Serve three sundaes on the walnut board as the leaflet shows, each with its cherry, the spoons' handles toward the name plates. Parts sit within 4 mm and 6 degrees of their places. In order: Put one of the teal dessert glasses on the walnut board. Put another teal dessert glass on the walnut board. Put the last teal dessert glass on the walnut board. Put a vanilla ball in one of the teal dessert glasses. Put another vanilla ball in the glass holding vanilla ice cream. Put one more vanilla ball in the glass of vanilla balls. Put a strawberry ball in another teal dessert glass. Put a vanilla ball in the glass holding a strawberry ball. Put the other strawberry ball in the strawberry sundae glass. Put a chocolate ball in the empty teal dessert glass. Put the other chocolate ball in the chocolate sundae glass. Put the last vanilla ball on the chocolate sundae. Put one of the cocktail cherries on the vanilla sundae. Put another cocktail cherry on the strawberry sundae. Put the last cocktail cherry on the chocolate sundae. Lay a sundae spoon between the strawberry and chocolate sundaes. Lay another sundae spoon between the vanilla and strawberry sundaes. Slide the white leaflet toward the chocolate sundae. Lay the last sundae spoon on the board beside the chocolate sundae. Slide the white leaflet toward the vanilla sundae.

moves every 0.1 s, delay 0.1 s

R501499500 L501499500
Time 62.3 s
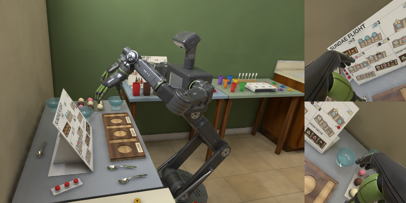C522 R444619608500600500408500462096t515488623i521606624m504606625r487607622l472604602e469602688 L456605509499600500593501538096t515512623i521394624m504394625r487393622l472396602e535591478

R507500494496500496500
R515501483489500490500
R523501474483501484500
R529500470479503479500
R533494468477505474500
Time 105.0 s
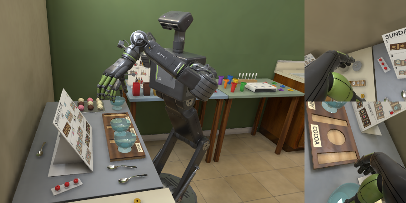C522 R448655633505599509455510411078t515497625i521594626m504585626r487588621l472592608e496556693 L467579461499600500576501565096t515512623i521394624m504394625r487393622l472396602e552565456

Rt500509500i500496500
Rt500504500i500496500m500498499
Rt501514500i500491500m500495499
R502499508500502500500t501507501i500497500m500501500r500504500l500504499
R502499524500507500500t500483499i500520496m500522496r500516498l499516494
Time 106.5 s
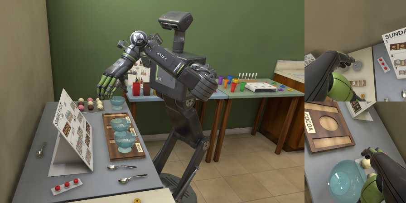C522 R448655649506599508442510419096t515464607i521630607m504630608r487631604l470624585e509556692 L467579461499600500576501565096t515512623i521394624m504394625r487393622l472396602e552565456

R500523500e478504503
R500521500500501501500e483509502
R501515500
R501510500
R501504500
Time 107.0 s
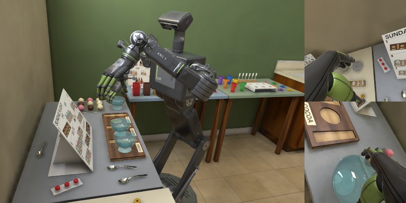C522 R448666649506600507441510420096t515464607i521630607m504630608r487631604l470624585e500559693 L467580461499600500576501565096t515512623i521394624m504394625r487393622l472396602e552565456

hold
R501499500
hold
Rt500504504i500494505m500494505r500494506l502494506
Rt500512510i500488510m500488510r500488510l502489511
Rt500512509i500488509r500488510l502488511
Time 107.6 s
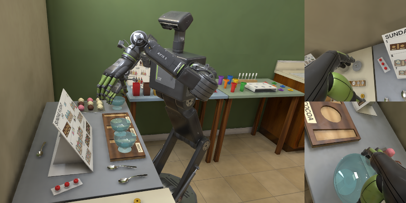C522 R448667649506600508441510420096t515464607i521628608m504629609r487630605l470622587e499560693 L467579461499600500576501565096t515512623i521394624m504394625r487393622l472396602e552565456

Rt500510507i500487509m500489509r500487509l500488509
Rt500506503i500502498m500488507r500488508l500487508
Rt500501501m500488506r500487506l500489506
Rt500491493m500487504r500487503l499496502
Rm500489502r500488501l500502499
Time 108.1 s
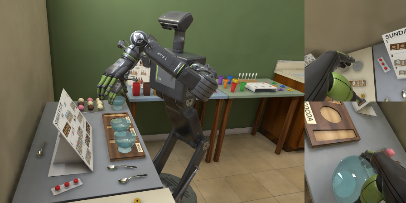C522 R448667649505600508441509419096t516477617i521621615m504609623r487609620l472599605e499560693 L467579461499600500576501565096t515512623i521394624m504394625r487393622l472396602e552565456

Rm500490501r500487500
Rt500499498m500499500r500491501l500507497
Rt500508505i500496502m500499500r500510500l499506497
Rt500516509i500492504m500497500
Rt500516509i500492504
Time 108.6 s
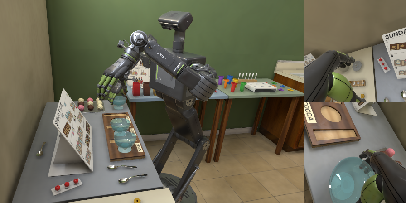C522 R448667649506600508441510420096t515469611i521622613m504600625r487596622l472603603e499560693 L467579461499600500576501565096t515512623i521394624m504394625r487393622l472396602e552565456

Rt500509505i500497501m500498500
Rt500504503i500501500m500496501
Rt500504502i500501500m500494501r500499501
Rt500505503i500499501m500493501r500498501l500499500
Rt500508503i500496502m500492500
